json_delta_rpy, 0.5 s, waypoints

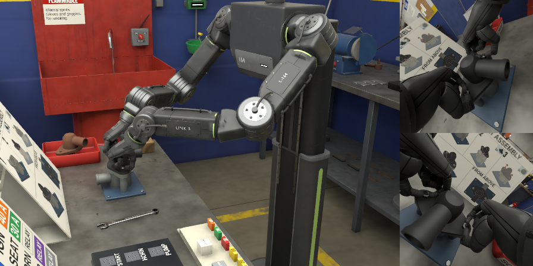R 557 -127 77, 1 10 -99, 99 -13 0, 2, tips 11 29 90, 16 51 93, 6 37 55, -8 33 50, -18 33 45. L 575 -25 76, -7 -7 -99, -70 71 0, 2, tips 15 -29 90, 15 -50 92, 6 -37 55, -8 -33 50, -18 -33 45. Base. Camera 991 1117 624, -48 -81 -34, -86 51 1

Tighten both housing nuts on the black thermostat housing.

{"right": {"position": {"x": -0.9, "y": -0.5, "z": -1.7}, "rotation": {"roll": 0.0, "pitch": 0.1, "yaw": -11.0}, "grip": 0.00, "thumb": {"thumb_x": 6.9, "thumb_y": 20.8, "thumb_z": -14.0}, "index": {"index_x": 5.0, "index_y": -23.0, "index_z": -18.1}, "middle": {"middle_x": 0.0, "middle_y": 1.0, "middle_z": -2.8}, "ring": {"ring_x": 0.0, "ring_y": 1.0, "ring_z": -1.7}, "little": {"little_x": -0.1, "little_y": 1.0, "little_z": -1.7}}, "left": {"position": {"x": 0.4, "y": 0.6, "z": -0.8}, "rotation": {"roll": 0.0, "pitch": 0.1, "yaw": -7.5}, "grip": 0.00, "thumb": {"thumb_x": 3.5, "thumb_y": -20.1, "thumb_z": -14.0}, "index": {"index_x": 4.4, "index_y": 20.6, "index_z": -15.7}, "middle": {"middle_x": 0.0, "middle_y": -1.0, "middle_z": -1.8}, "ring": {"ring_x": 0.0, "ring_y": -1.0, "ring_z": -1.7}, "little": {"little_x": 0.1, "little_y": -0.8, "little_z": -1.1}}}
